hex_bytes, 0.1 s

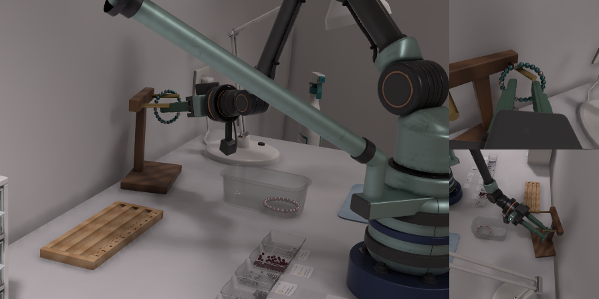R -77 340 1447, -63 26 73, 76 0 65, 22. Camera 483, 2 28 96, 100 -8 0

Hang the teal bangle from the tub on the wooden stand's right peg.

800800800800800800D1C
